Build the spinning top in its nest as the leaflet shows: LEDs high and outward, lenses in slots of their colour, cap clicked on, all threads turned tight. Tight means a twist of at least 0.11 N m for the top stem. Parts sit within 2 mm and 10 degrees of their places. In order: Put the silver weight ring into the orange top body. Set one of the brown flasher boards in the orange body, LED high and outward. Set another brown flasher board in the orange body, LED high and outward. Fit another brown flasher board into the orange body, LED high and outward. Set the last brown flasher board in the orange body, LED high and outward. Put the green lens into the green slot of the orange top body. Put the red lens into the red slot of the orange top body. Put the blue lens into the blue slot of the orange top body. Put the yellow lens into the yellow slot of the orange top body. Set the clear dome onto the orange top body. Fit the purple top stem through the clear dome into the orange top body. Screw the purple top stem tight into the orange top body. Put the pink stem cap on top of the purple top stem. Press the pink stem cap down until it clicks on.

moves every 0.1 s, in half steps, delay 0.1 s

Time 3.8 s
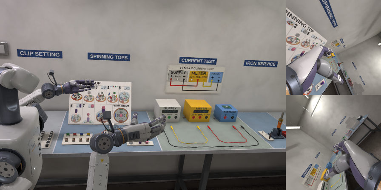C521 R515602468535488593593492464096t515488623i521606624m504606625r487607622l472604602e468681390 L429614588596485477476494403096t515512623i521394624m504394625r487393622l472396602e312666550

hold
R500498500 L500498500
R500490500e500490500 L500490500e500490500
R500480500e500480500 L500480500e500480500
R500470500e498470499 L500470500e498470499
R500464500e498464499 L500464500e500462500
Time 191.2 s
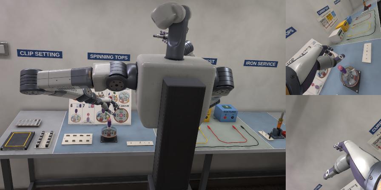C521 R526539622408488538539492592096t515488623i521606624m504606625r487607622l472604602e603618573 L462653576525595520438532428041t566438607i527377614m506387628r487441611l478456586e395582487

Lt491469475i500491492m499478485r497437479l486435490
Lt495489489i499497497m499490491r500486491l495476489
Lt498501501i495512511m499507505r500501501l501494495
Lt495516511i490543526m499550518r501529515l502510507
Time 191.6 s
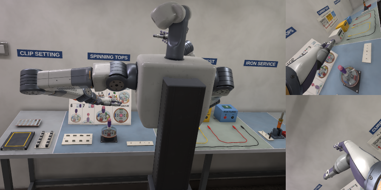C521 R526539622408488538539492592096t515488623i521606624m504606625r487607622l472604602e603618573 L462653576525595520438532428028t562399574i526360601m504352607r483363605l458384592e395582487

Lt485530514i492574525m500592498r505576505l509545512
Lt475542506i496574510m502584463r507589466l516573488
Lt469541494m503547451r505559448l515560464
Lt479528494r502518460l514526459
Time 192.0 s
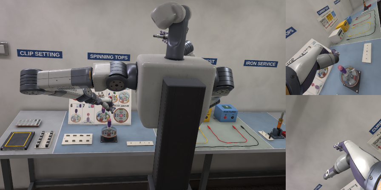C521 R526539622408488538539492592096t515488623i521606624m504606625r487607622l472604602e603618573 L462653576525595520438532428000t539434588i516440628m505451594r489454593l468451592e395582487

Lt488514495i501506498l504504481
Lt496502497i501504499m500501497r500500496l501501494
L500506500t498502498l500500497
L500520500m500500499
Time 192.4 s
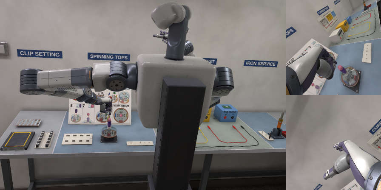C521 R526539622408488538539492592096t515488623i521606624m504606625r487607622l472604602e603618573 L462653576525595520438532428000t522454580i517451625m506457575r490460567l478462561e395582487

L501530498
L500528500
L498524499
L498520499
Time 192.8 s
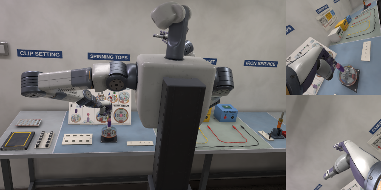C521 R526539622408488538539492592096t515488623i521606624m504606625r487607622l472604602e603618573 L462658576525595520438532428000t521456580i518452625m506457574r490460567l478462560e395584488

L498520496
L497526495
L494532495
L492536493i500502499
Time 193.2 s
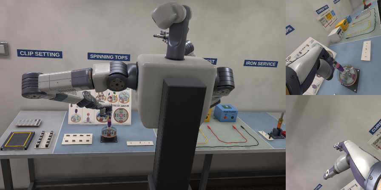C521 R527539621408488538539492592096t515488623i521606624m504606625r487607622l472604602e603618573 L462659576525594522438533429000t521456580i517450625m506457574r490460567l478462560e396586488

L492540493
L494542495i500504499
hold
Li501506498
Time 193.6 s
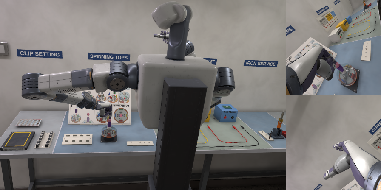C521 R527539621408488538539492592096t515488623i521606624m504606625r487607622l472604602e603618573 L462659576526594523439534429000t521456580i517449626m506457574r490460567l478462560e396586487

Li500504499
Li500505499
hold
L493536496i501506498
L494524498i501506498
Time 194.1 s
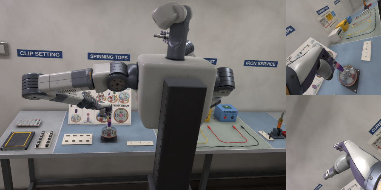C521 R527539621408488538539492592096t515488623i521606624m504606625r487607622l472604602e603618573 L462660576526594523439534429000t521456580i517450625m506457574r490460567l478462560e396586487

L496508499
L499492502
L497470500i501505498
L494442498499500502500i500503499
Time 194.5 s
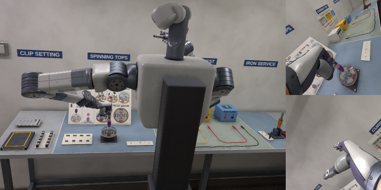C521 R526539622408489538539492592096t515488623i521606624m504606625r487607622l472604602e603618573 L462658576525595520438532428000t521456580i518455624m506457574r490460567l478462560e395585488

L480426490497500503500i500501500
L451436481495500509500i499496501
L425454474492500515500i500498501
L414472470491498516500
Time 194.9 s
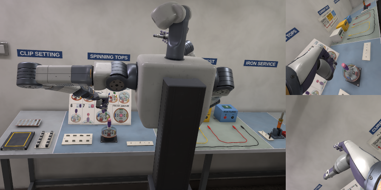C521 R527539622408488538539492592096t515488623i521606624m504606625r487607622l472604602e603618573 L455645573521596518437527427000t521456580i518455624m506457574r490460567l478462560e394574484

L417482470492498515500i500498501
L440486477494500510500
L462490485495500506500
L483494495
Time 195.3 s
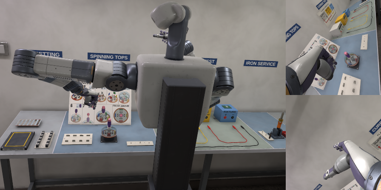C521 R526539622408488538539492592096t515488623i521606624m504606625r487607622l472604602e603618573 L439641567512598513435517426000t521456580i518453624m506457574r490460567l478462560e396559476

hold
hold
hold
Lt500500501i499498501
Lt499500511i498487504m500500507r500500502
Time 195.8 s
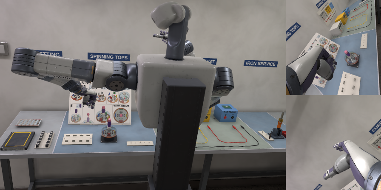C521 R526539622408488538539492592096t515488623i521606624m504606625r487607622l472604602e603618573 L439641567511599513435517426000t521456580i518453624m506457574r490460567l478462560e396559476

Lt497512533i499472505m499495525r500500518l501502508
Lt495538542i501454501m498470544r499484543l500496532
Lt495550529i502461498m498448540r498453551l496467547
Lt497542509i502473496m499450522r498441533l496434530
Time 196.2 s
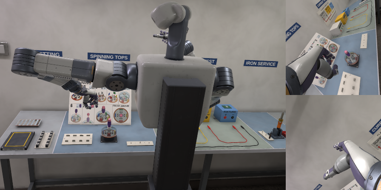C521 R526539622408488538539492592096t515488623i521606624m504606625r487607622l472604602e603618573 L439641567511599513435517426037t517479622i517414628m505440613r489453602l476463584e396559476

Lt499522498i502486497r499454510l496446509
Lt500509498i503494498m500484500r500477499l497472496
Lr500490498l499491497
Ll499495498
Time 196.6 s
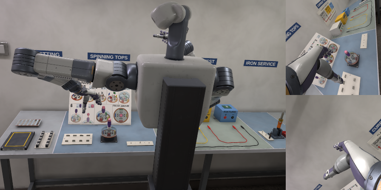C521 R526539622408488538539492592096t515488623i521606624m504606625r487607622l472604602e603618573 L439641567511599513435517426096t515512623i520395624m504396626r488396623l473400605e396559476

Ll499496498
Lr500499500
hold
hold
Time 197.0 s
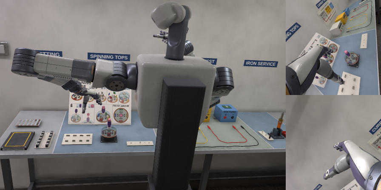C521 R526539622408488538539492592096t515488623i521606624m504606625r487607622l472604602e603618573 L439641567511599513435517426096t515512623i521394624m504394625r487393622l472395602e396559476

hold
hold
hold
hold
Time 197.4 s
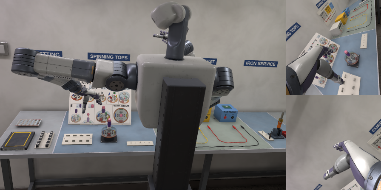C521 R526539622408488538539492592096t515488623i521606624m504606625r487607622l472604602e603618573 L439641567511599513435517426096t515512623i521394624m504394625r487393622l472395602e396559476

done
